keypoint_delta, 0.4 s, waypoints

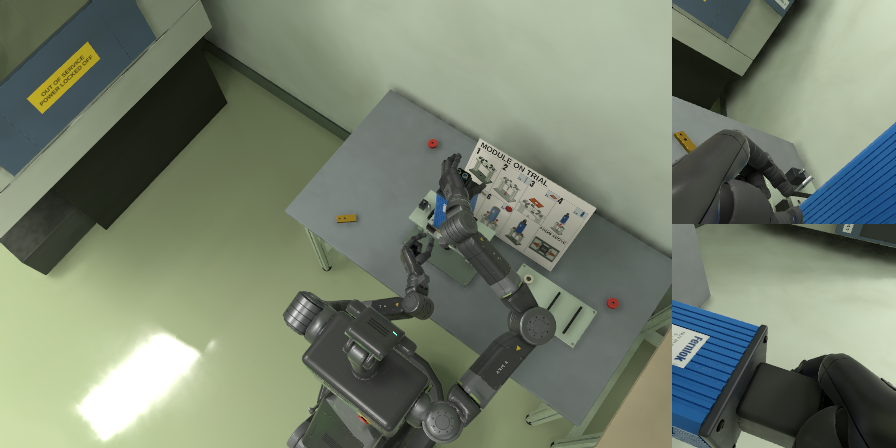R 205 1511 739, 64 45 62, -69 -2 72, 83, tips 15 -2 124, 21 96 125, 4 95 125, -13 96 122, -27 95 107. L 96 1748 645, 60 24 76, 78 1 -62, 3, tips 15 -33 124, 16 -60 125, 6 -44 74, -10 -40 66, -22 -39 59. Base. Camera 2026, -10 92 37, 99 10 0

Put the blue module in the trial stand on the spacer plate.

R485489485502500496496500503t500499500i500501500m500500500r500500500l499503499 L501500500495500504502500498t500500500i500500500m500500500r500500500l500500500 B500500500
